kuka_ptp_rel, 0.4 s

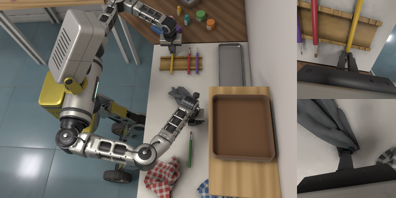R joints 83 12 -95 72 84 -80 -28, 504 -21 15, 3 1 -100, 100 -1 3, 0. L joints 86 79 -98 107 86 -79 -62, 382 394 33, 0 1 -100, -100 2 0, 9. Torso joints 332. Base. Camera 549 -502 1222, -20 44 -88, 98 10 -17

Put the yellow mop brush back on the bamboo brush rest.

R: GRIP(2.5)
L: PTP_REL {A1 -0.07, A2 -0.06, A3 -0.01, A4 -0.23, A5 0.00, A6 0.05, A7 -0.69}
L: GRIP(25.9)
